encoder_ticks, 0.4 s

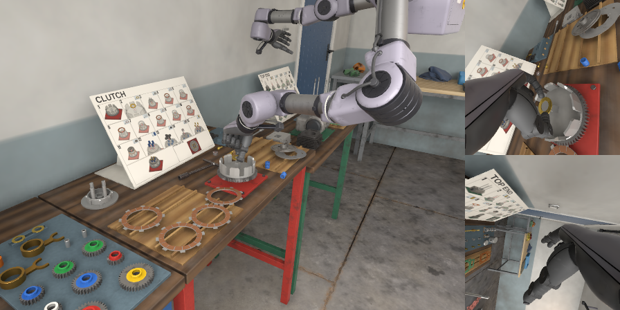R joints 71 -4 17 104 97 -152, 643 -365 338, -59 -67 -45, 68 -71 16, 96, tips 15 -12 123, 26 105 124, 5 106 125, -16 106 122, -40 102 103. L joints -32 39 117 37 -40 -26, 339 386 83, 15 16 -98, -80 59 -3, 18, tips 16 -23 109, 23 -67 109, 5 -45 64, -12 -42 57, -28 -39 52. Torso joints 599. Base. Camera -244 1084 492, 60 -70 -40, -75 -66 2
2861,2004,2240,3232,3147,318,96,15,-12,123,26,105,124,5,106,125,-16,106,122,-40,102,103,1689,2488,3374,2471,1591,1748,18,16,-23,109,23,-67,109,5,-45,64,-12,-42,57,-28,-39,52,599,0,0,2048

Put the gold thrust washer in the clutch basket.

2860,2004,2242,3232,3147,317,96,15,-12,123,26,105,124,5,106,125,-16,106,122,-40,102,103,1699,2477,3357,2490,1592,1719,2,16,-28,108,23,-63,108,5,-45,65,-12,-42,58,-28,-39,52,599,0,0,2048
